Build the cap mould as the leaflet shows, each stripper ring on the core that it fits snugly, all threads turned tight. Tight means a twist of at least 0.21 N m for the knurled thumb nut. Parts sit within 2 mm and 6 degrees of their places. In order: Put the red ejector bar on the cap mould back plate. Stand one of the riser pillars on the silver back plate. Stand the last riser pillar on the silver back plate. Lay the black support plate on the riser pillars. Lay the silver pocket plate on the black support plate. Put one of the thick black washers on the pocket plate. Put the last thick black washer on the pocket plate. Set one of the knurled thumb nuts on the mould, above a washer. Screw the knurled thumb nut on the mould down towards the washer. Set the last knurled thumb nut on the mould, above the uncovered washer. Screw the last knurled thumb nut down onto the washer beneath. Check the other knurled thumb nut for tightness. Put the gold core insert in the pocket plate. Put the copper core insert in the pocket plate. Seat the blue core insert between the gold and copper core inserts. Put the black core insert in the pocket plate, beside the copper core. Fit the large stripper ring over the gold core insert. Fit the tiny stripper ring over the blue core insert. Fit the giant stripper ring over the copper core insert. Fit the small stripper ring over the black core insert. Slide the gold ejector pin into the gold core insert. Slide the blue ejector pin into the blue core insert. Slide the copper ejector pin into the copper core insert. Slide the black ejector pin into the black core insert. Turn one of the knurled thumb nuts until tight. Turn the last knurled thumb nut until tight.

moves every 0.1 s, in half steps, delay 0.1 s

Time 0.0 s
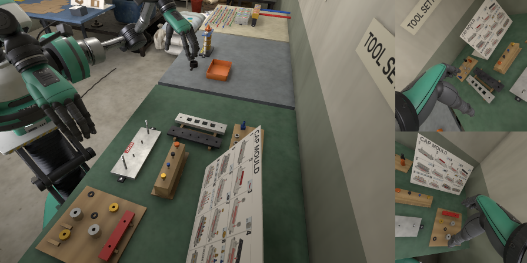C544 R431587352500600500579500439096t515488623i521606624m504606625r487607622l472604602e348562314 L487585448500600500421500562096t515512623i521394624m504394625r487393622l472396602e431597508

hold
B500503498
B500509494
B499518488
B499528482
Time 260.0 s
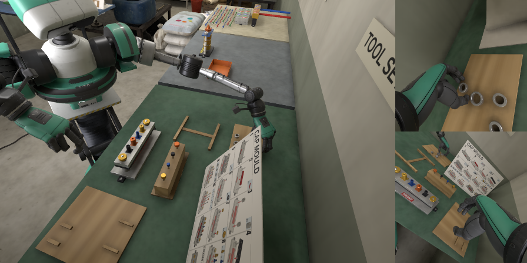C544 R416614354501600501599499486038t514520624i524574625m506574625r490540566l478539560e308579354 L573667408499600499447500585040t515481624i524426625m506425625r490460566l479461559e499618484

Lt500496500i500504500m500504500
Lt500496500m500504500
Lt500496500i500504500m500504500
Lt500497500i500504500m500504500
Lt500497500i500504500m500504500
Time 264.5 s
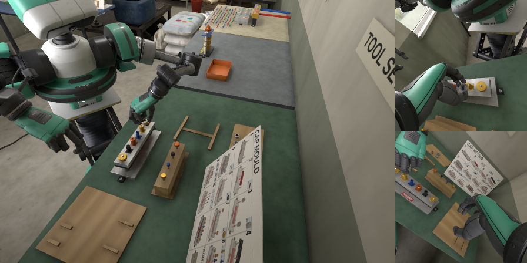C544 R416614353501600501599499486038t514520624i524574625m506574625r490540566l478539560e308579354 L453640413500600501598500519020t515472624i523437626m506436625r490458556l478458551e498620489

L494512501501504502500
L500508500
L500502500
hold
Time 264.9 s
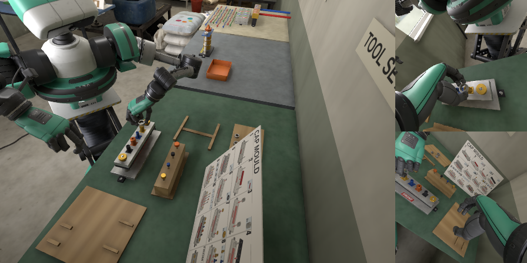C544 R416614354501600501599499486038t514520624i524574625m506574625r490540566l478539560e308579354 L452642413499600502598501517020t515472624i523437626m506436625r490458556l478458551e498621488

hold
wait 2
L500504500499500503500
L498510501
L498510501501500502500
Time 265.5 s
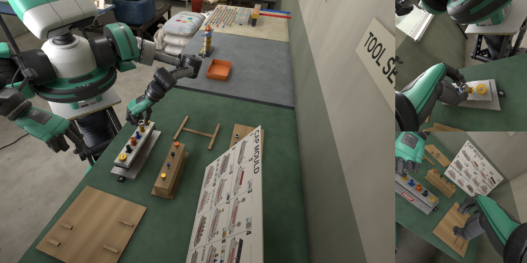C544 R416614354501600501599499486038t514520624i524574625m506574625r490540566l478539560e308579354 L452643413498600501598502518020t515472624i523437626m506436625r490458556l478458551e498621489

L498510501
L500508500t500490498i499506498m500505499r500499499
L500508500
hold
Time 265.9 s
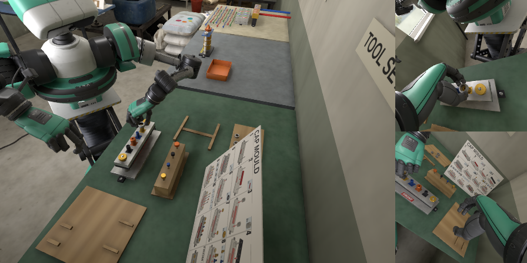C544 R416614354501600501599499486038t514520624i524574625m506574625r490540566l478539560e308579354 L452645413497600502598502518020t515472624i523437625m506436625r490457556l478458551e498622489

hold
hold
L500514500
L500528500
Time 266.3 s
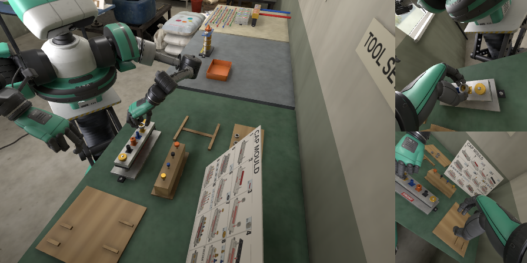C544 R416614354501600501599499486038t514520624i524574625m506574625r490540566l478539560e308579354 L452646413497600502598502517020t515472624i523437625m506436626r490457556l478458551e497622490

L500528500
L500520500
L500510500
L500504500
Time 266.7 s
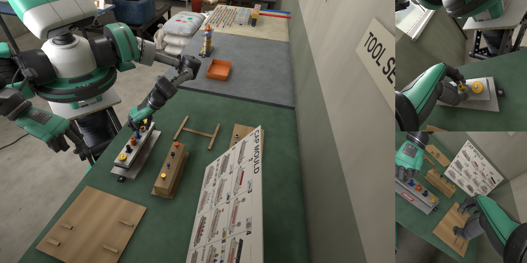C544 R416614354501600501599499486038t514520624i524574625m506574625r490540566l478539560e308579354 L452651413497600502598502517020t515472624i523437625m506437626r490457556l478458551e497623491

hold
hold
hold
hold
hold
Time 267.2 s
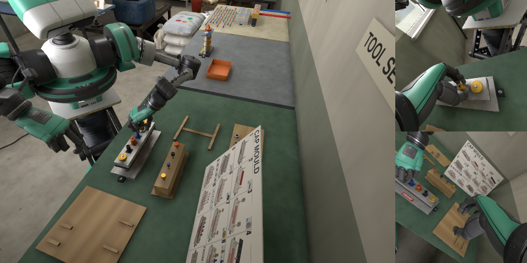C544 R416614354501600501599499486038t514520624i524574625m506574625r490540566l478539560e308579354 L452651413498600502598502518020t515472624i523437625m506437626r490457556l478458551e497623491

hold
hold
hold
hold
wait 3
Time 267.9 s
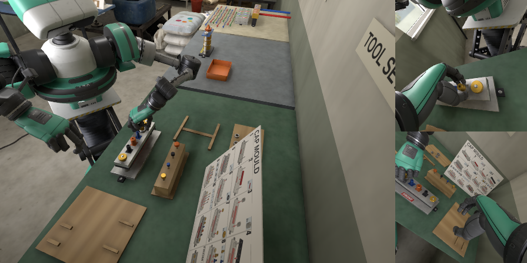C544 R416614354501600501599499486038t514520624i524574625m506574625r490540566l478539560e308579354 L452651413498600502598502518020t515472624i523437625m506437626r490457556l478458551e497623491

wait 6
Lt501489497m500505497
hold
hold
hold
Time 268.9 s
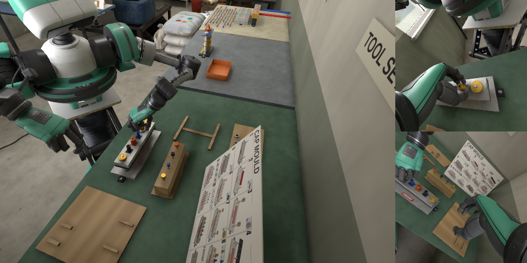C544 R416614354501600501599499486038t514520624i524574625m506574625r490540566l478539560e308579354 L452651413498600502598502518020t515472624i523437625m506437625r490457556l478458551e497623491

hold
hold
hold
hold
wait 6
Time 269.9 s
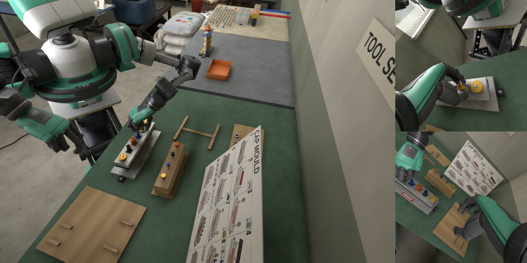C544 R416614354501600501599499486038t514520624i524574625m506574625r490540566l478539560e308579354 L452651413498600502598502518020t515472624i523437625m506436625r490457556l478458551e497623491

hold
hold
hold
hold
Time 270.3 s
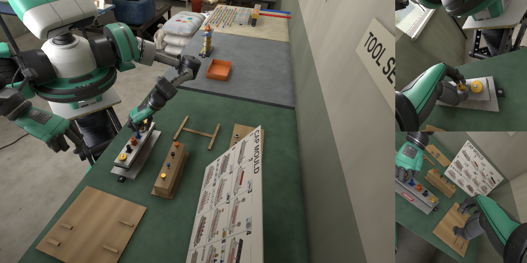C544 R416614354501600501599499486038t514520624i524574625m506574625r490540566l478539560e308579354 L452651413498600502598502518020t515472624i523437625m506436625r490457556l478458551e497623491

hold
Lt501490498i500505499
Lt500495499i500502499m500502499
Lt500501500i499500500m500499500
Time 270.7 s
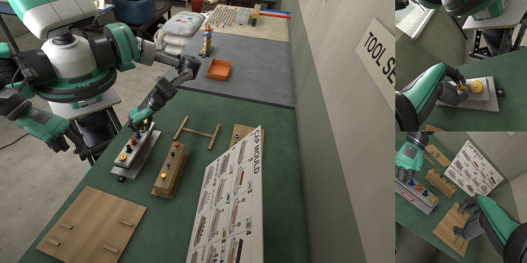C544 R416614354501600501599499486038t514520624i524574625m506574625r490540566l478539560e308579354 L452651413498600502598502518020t515472624i524437625m506436625r490457556l478458551e497623491

Li499499500
Lt500502500i500498500m500499500
Lt500502500i500498500m500498500
Lt500503500i500497500m500497500
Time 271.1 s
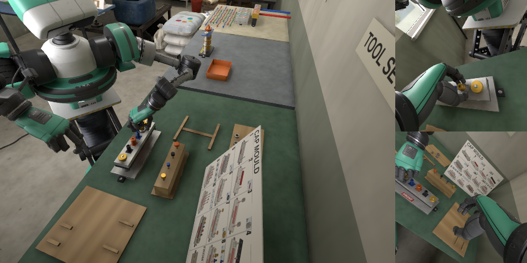C544 R416614354501600501599499486038t514520624i524574625m506574625r490540566l478539560e308579354 L452651413498600502598502518024t515474624i523435625m506434625r490457556l478458551e497623491

Lt500506500i500494500m500495500r500501502l500500502
Lr500502506l500501503
Lt500505500r500501505l500501503
Lr500503505l501502506
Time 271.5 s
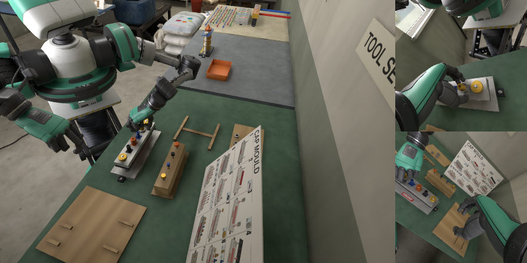C544 R416614354501600501599499486038t514520624i524574625m506574625r490540566l478539560e308579354 L452651413498600502598502518035t515479624i523429625m506430625r490459560l478459554e497623491

L500488500t501502500m501499500r500502504
L500468500e506484495
L511452495500492500500t500498500r500500502
L526446485500482500500l500500501
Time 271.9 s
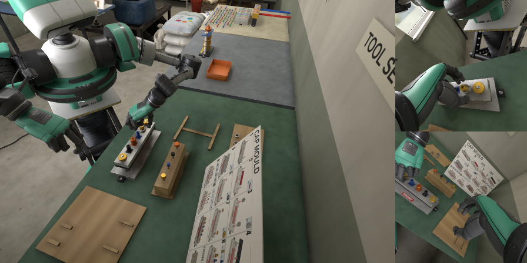C544 R416614354501600501599499486038t514520624i524574625m506574625r490540566l478539560e308579354 L453645413498600501598502520037t515480624i523429625m507429625r490461564l479461559e498621490

L550456471500468500500t500497500r500499501
L575476457500452500500r500499501
L587494451500442500500t500499500r500499501
L592502451499440498500
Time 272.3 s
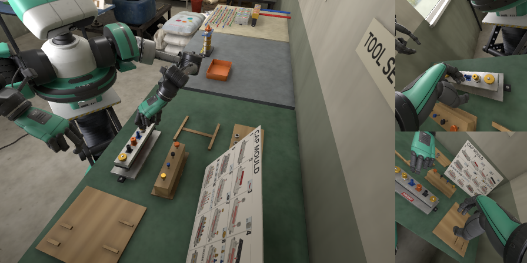C544 R416614354501600501599499486038t514520624i524574625m506574625r490540566l478539560e308579354 L467639404497600501586502550034t515478624i523429625m507429625r490460565l478461559e499618491

L594506456499442498500
L597508461499442498500
L600508473499442498500
L605506487499444498500
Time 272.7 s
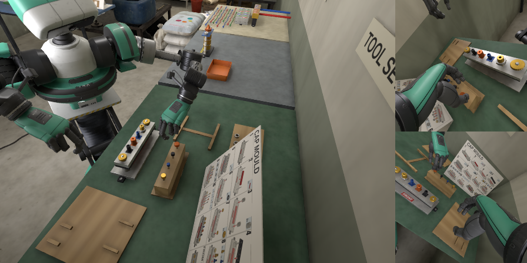C544 R416614354501600501599499486038t514520624i524574625m506574625r490540566l478539560e307579354 L488641396497600500557502582034t515478624i523429625m507429625r490460566l478461559e499616494

L607504501499446498500
L606502512499450498500e500478531
L604502525501452497500
L601502533501454497500
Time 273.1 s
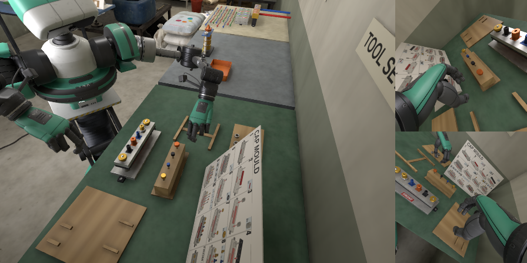C544 R416614354501600501599499486038t514520624i524574625m506574625r490540566l478539560e308579354 L511641399498600499522501598034t515478624i523429625m507429625r490460566l478461559e498612500

L599506538501452497500
L596512542501448497500
L591518549499444498500
L585522554499442498500
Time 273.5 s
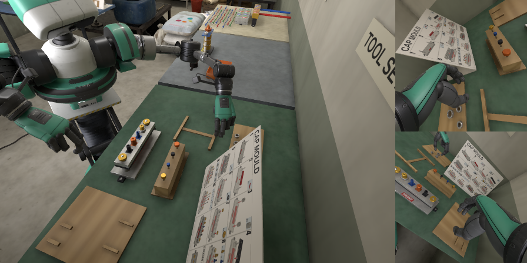C544 R416614354501600501599499486038t514520624i524574625m506574625r490540566l478539560e308579354 L532643408499600499483501598034t515478624i523429625m507429625r490460566l478461559e497609508

L579530557502442499500
L575536557502442499500
L565544551500450500500
L549552541500460500500
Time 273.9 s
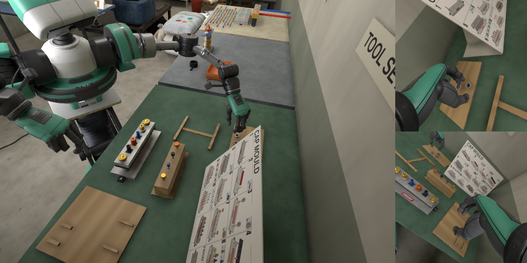C544 R416614354501600501599499486038t514520624i524574625m506574625r490540566l478539560e308579354 L548651421499600499444501583034t515478624i523429625m507429625r490460566l478461559e494606515

L531546527502472499500
L515532513
L504520505499496498500
L500510500
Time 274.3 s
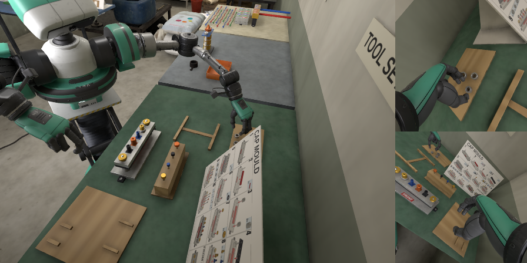C544 R416614354501600501599499486038t514520624i524574625m506574625r490540566l478539560e308579354 L553659424500600499433501575034t515478624i523429625m507429625r490460566l478461559e494606516

L498504501
hold
L500500500
hold
hold
